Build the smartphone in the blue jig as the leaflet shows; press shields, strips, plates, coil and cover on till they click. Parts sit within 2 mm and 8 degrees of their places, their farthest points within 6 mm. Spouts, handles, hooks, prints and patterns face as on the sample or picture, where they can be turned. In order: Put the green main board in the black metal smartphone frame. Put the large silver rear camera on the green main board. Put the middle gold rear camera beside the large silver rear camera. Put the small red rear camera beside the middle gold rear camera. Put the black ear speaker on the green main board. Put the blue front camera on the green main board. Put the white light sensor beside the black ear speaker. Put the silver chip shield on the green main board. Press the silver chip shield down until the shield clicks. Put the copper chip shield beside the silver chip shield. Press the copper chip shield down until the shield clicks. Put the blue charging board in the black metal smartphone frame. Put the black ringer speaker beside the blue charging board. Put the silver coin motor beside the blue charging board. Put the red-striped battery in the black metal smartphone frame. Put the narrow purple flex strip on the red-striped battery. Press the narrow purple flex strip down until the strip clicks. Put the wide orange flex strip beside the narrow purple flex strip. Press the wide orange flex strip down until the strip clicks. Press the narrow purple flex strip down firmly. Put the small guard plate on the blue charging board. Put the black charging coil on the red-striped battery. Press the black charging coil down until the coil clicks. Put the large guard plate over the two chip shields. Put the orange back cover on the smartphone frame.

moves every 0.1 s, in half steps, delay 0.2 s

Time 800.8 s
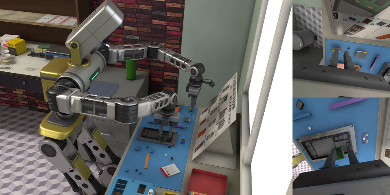C532 R528741555500600500597500475034e485669500 L568737614500600500467500406017e513678661

R500488500500500500512
R499478497
R496482486
R493494475
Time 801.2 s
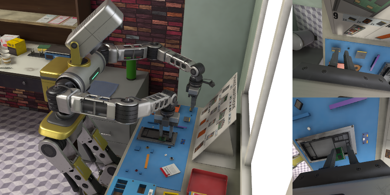C532 R528740555500600500597500475046e485668499 L568737614500600500467500406017e513678661

R495500481
hold
hold
hold
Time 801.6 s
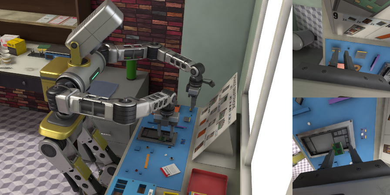C532 R527739551500600500597500475046e483667496 L568737614500600500467500406017e513678661

hold
R491510508469494505497
R482516515445488512500
R485516514456490509500
R494516503
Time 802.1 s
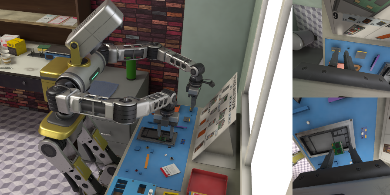C532 R526740552497599487598500478043e487666507 L568737614500600500467500406017e513678661

R499514497
R500510500500500500500
hold
hold
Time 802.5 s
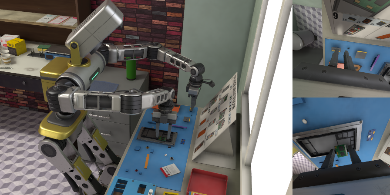C532 R524743553495596474598500481043e488667512 L568737614500600500467500406017e513678661

hold
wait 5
R500500500500500500491
hold
hold
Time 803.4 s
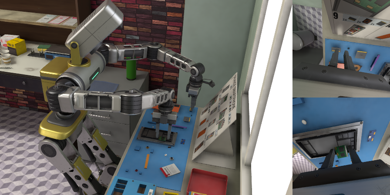C532 R524743554495596473598500481043e488668512 L568737614500600500467500406017e513678661

hold
R500496500
R500490500
R500486500
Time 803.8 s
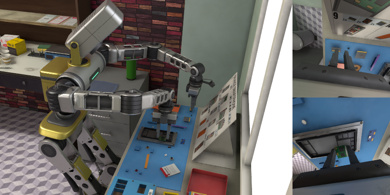C532 R524743554495596473598500481035e488668512 L568737614500600500467500406017e513678661

hold
hold
hold
R508494507515504497500
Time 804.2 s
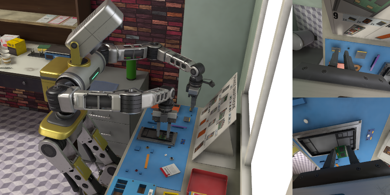C532 R524741554495596473598500481035e488666512 L568737614500600500467500406017e513678661

R515488513529506494500
R519492515537508491500
R518502517534506492500
R512510511522504494500
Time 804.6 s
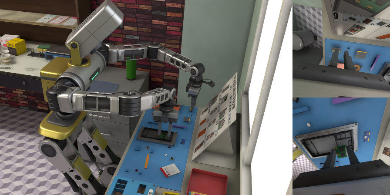C532 R527740556498600490597500477035e486667505 L568737614500600500467500406017e513678661

R506512506508502498500
R501510503
hold
hold
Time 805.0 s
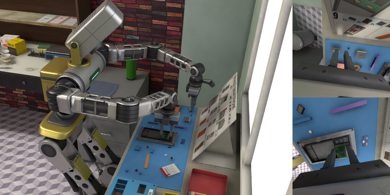C532 R529742557500600500597500475035e485669501 L568737614500600500467500406017e513678661

hold
R500506500
R498512499
R498512499
hold
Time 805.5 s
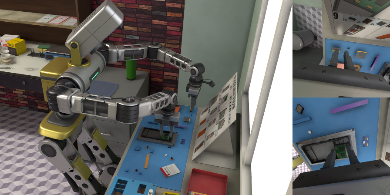C532 R529743557500600500597500475035e486670502 L568737614500600500467500406017e513678661

hold
hold
R500500500500498500503
hold
R500496500500500500500
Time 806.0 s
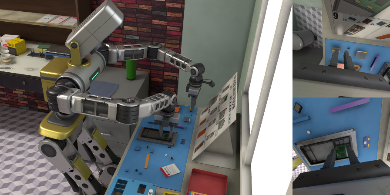C532 R528744557500600500597500475035e486671502 L568737614500600500467500406017e513678661

R497488501
R497482501
R497480501
R498486499
